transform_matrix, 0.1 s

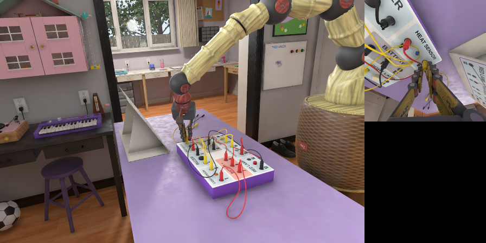R 708 -78 85, -8 -38 -92, 96 -27 3, 10. Base. Camera 799 846 490, -8 -94 -34, -99 10 -6
matrix: 0.256 0.964 -0.079 0.708 0.887 -0.266 -0.378 -0.078 -0.385 0.027 -0.922 0.085; gripper: 0.010
base: 0.000 0.000 0.000

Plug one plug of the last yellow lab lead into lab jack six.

matrix: 0.255 0.964 -0.081 0.706 0.886 -0.266 -0.380 -0.079 -0.388 0.025 -0.921 0.083; gripper: 0.021
